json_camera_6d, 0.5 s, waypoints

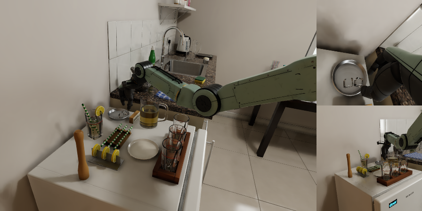R -175 -4 1004, -9 89 46, -63 -41 67, 21, tips 19 28 148, 20 84 150, 8 52 89, -13 49 79. Camera 527, 9 -89 -45
{"arm": {"position": [-0.175, -0.004, 1.004], "rotation": [-0.775, 0.226, -0.591, -0.626, -0.405, 0.666], "gripper": 0.021, "thumb": [0.019, 0.028, 0.148], "index": [0.020, 0.084, 0.150], "middle": [0.008, 0.052, 0.089], "ring": [-0.013, 0.049, 0.079]}}

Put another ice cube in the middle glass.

{"arm": {"position": [-0.188, 0.011, 0.997], "rotation": [-0.768, 0.431, -0.474, -0.633, -0.397, 0.664], "gripper": 0.021, "thumb": [0.019, 0.028, 0.148], "index": [0.020, 0.084, 0.150], "middle": [0.008, 0.052, 0.089], "ring": [-0.013, 0.049, 0.079]}}
